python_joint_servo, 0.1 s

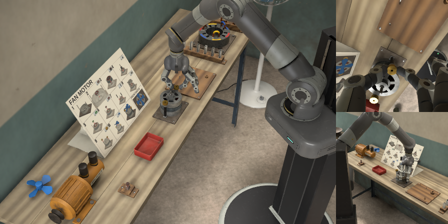R joints 55 46 -13 93 1 49 119, 312 -537 111, 0 0 -100, -89 45 0, 20, tips 0 -23 175, 30 94 176, 0 20 178, -30 94 176. Torso joints 829. Base. Camera 1038 910 1442, -31 -66 -68, -90 43 -1
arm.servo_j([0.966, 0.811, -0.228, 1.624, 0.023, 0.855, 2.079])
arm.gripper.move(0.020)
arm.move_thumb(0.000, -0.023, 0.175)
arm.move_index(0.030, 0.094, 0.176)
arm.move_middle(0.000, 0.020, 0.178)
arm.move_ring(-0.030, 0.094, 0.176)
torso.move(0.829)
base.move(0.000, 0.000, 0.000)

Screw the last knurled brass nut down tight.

arm.servo_j([0.911, 0.821, -0.305, 1.623, 0.100, 0.872, 2.365])
arm.gripper.move(0.005)
arm.move_thumb(0.000, -0.017, 0.174)
arm.move_middle(0.000, 0.012, 0.175)
arm.move_ring(-0.030, 0.095, 0.176)
